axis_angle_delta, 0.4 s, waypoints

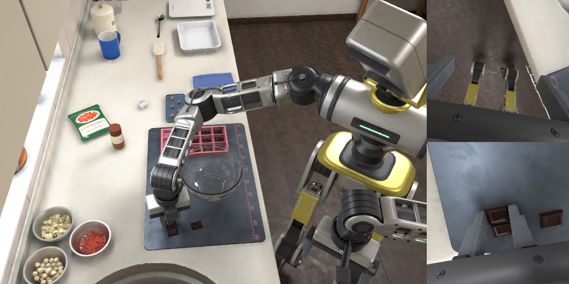R 477 -383 24, -2 -3 -100, -78 62 0, 29. L 463 56 228, 0 0 -100, 0 -100 0, 110. Base. Camera 913 60 1011, -56 -38 -73, -56 83 0

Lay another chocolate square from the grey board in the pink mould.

right position: -3.8 -5.0 4.0; rotation: 0.77 -0.60 -0.22 1.9; gripper: 2.6
left position: 0.0 0.1 0.0
base: 0.0 0.0 0.0
